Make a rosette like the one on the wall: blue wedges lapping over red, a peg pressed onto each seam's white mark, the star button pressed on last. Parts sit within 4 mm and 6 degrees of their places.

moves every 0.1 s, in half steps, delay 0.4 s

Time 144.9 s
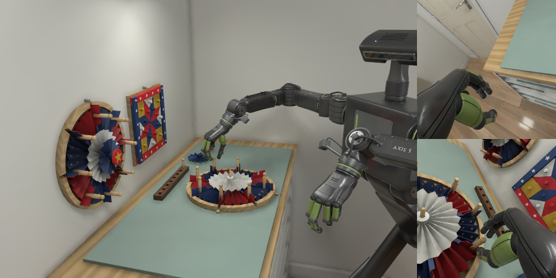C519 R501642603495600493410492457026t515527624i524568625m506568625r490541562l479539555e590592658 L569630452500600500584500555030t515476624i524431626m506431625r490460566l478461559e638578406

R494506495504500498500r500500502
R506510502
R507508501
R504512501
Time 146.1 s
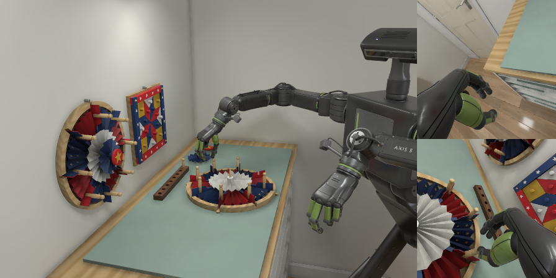C519 R495641600499600500410499457023t514529624i524567625m506566625r490540566l478539559e581590653 L569630452500600500584500555030t515476624i524431626m506431625r490460566l478461559e638577406

R498474506500506500500t501506499i499497499m500497499r500501498l501500499
R474472520499524502500t501512497i499494499m500494498r500500497l501500497
R451488535500544500500t500499500i500499500m500500501r500500501l500500501
R436508549500552500500i500502501m500502501r500500501
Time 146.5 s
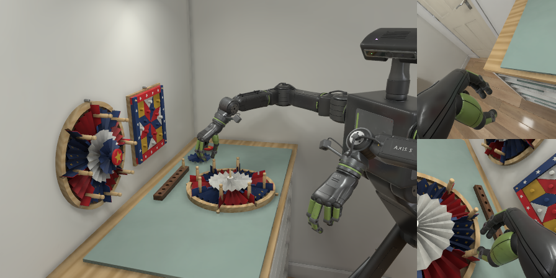C519 R495641600500600500410500457023t515529624i524567625m506566625r490540566l478539559e581590653 L569630452500600500584500555030t515476624i524431626m506431625r490460566l478461559e638577406

R425522555499552502500r500500502l500500502e461498469 Le502500501
R423528559500552500500e454496461
R427522557502552501500
R446514542502544501500
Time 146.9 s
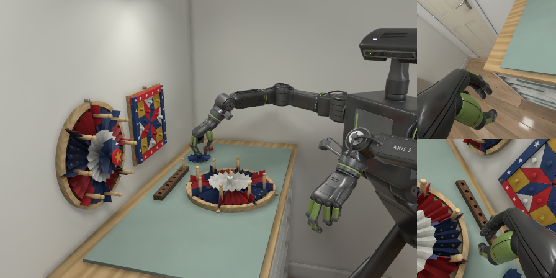C519 R488638606500600500402500479014t516534623i523563625m506563625r490540565l479539558e578590651 L569630452500600500584500555030t515476624i524431626m506431625r490460566l478461559e638577406

R466508527500534503500
R486500512500520503500
R498498503
hold
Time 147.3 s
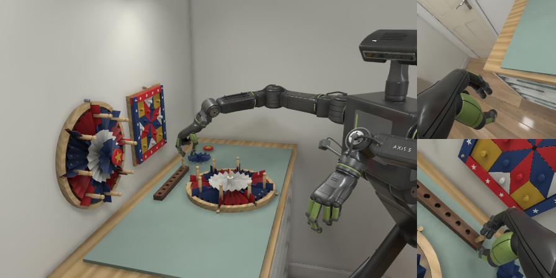C519 R471644619501600500401501517022t515529624i523566626m506566625r490540566l479539560e569590643 L569630452500600500584500555030t515476624i524431626m506431625r490460566l478461559e639577406

hold
R501514498
R501530498501500498500
R503536500
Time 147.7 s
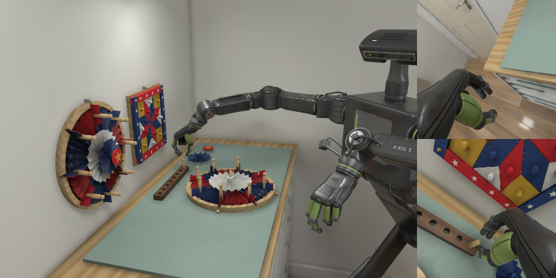C519 R468645622500600500404500529022t515529624i523566626m506566625r490540566l479539560e565590639 L569630452500600500584500555030t515476624i524431626m506431625r490460566l478461559e639577406

R501532498
R503526500
R503520500t500504500i500495500m500495500
R503512500
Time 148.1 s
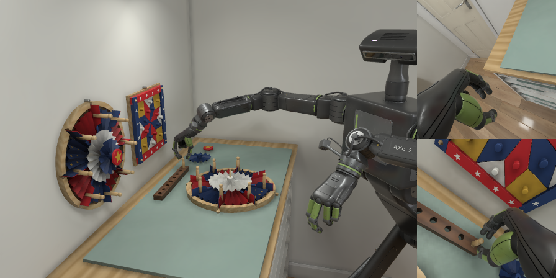C519 R468650622500600500404500529022t515529624i523566626m506566625r490540566l479539560e565592639 L569630452500600500584500555030t515476624i524431626m506431625r490460566l478461559e639577406

R502506497t500504500i500494500m500495500
Rt500503500i500494500m500495500
Rt500503500i500494500m500495500
Rt500503500i500494499m500495500
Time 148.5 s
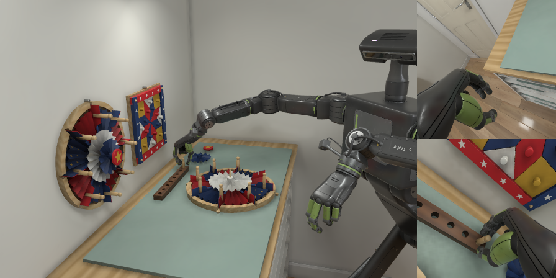C519 R468656622500600500404500529018t515530624i523563626m506563625r490540566l479539560e564594638 L569630452500600500584500555030t515476624i524431626m506431625r490460566l478461559e639577406

Rt500499500i500498499m500495500
Rm500495500
Rt500503499i500498499m500499499
Rt501509498i499496499m500499499r500500498l500500499
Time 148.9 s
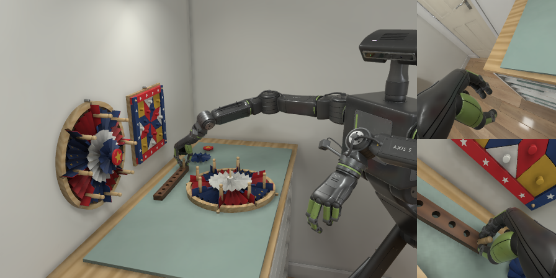C519 R468657621500600500404500529009t515534624i524557626m506557625r490540566l479539560e564594638 L569630452500600500584500555030t515476624i524431626m506431625r490460566l478461559e639577406

R503496500t501513497i499495499m499498498r500500497l501500497
R503492500t501511497m499496498
R503468500i499493498r500500497
R504444498500494500500t500508498m500495498r500500497l500500498
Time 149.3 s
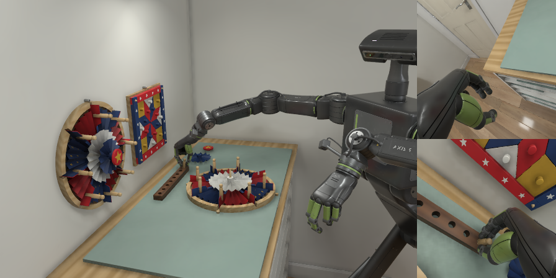C519 R468657621500600500404500529007t515533624i524556625m507554625r490540566l479539560e564594638 L569630452500600500584500555030t515476624i524431626m506431625r490460566l478461559e639577406

R520430491500472500500l500500498
R540426486500446500500m500496498r500500497l500500498
R561434477500432500500t501510497r500500497l500501498e549482547 Le500498500
R578444470500428500500t501511496i498493497m500496498l500501498e557486548
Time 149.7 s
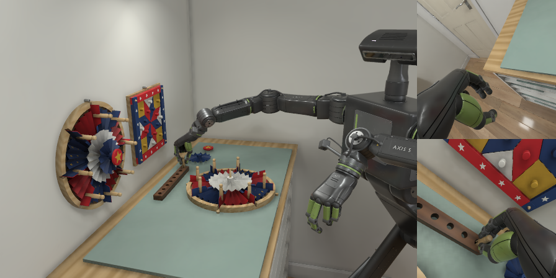C519 R468652622500600500404500528004t515536624i524556626m506554625r490540563l479539557e564594638 L569630452500600500584500555030t515476624i524431626m506431625r490460566l478461559e639577406

R590458464500426500500t501513496i498492497m500495498r500501498l500501498 Le498506499
R596468459500426500500r500501498l500501498
R602476456500426500500i498491497
R606484457500426497500m499495497r499501499
